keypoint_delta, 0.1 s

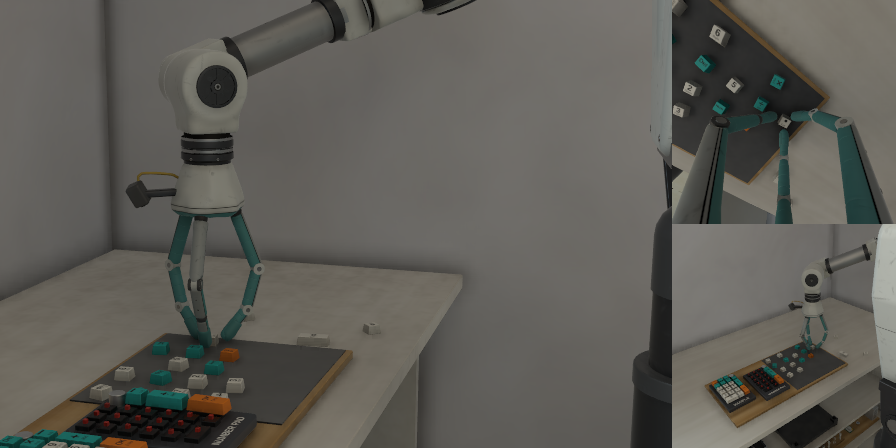R -146 372 1207, 0 100 0, 13 0 99, 26, tips 0 -19 200, 17 10 199, -17 10 200. Base. Camera 399, 0 20 98, 100 -1 0

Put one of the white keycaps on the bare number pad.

R500500500501501506500501494t500506500i496498500m505497500 B500500500
